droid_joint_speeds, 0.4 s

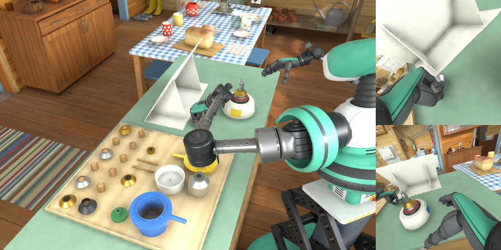R joints 67 37 -39 84 -84 63 -161, 612 -72 139, -28 71 -65, 92 39 4, 96, tips 15 -12 123, 21 106 124, 4 106 125, -13 107 122, -28 104 102. L joints 73 67 -66 112 42 -86 83, 552 330 22, 0 0 -100, -78 -63 0, 0, tips 16 -39 124, 18 -54 125, 6 -44 64, -10 -41 57, -22 -41 52. Torso joints 166. Base. Camera -422 748 858, 73 -27 -63, -35 -94 0

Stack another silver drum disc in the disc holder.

[0.00, 0.00, 0.00, 0.00, 0.00, 0.00, 0.00, 0.00, 0.000, 0.000, 0.000, 0.000, 0.000, 0.000, 0.000, 0.000, 0.000, 0.000, 0.000, 0.000, 0.000, 0.000, 0.000, 0.12, 0.03, -0.02, 0.07, 0.08, -0.08, 0.00, 1.00, 0.000, 0.000, 0.000, 0.000, 0.000, 0.000, 0.000, -0.002, -0.002, -0.001, -0.006, -0.003, 0.000, 0.000, 0.000, -0.001, 0.000, 0.000, 0.000]
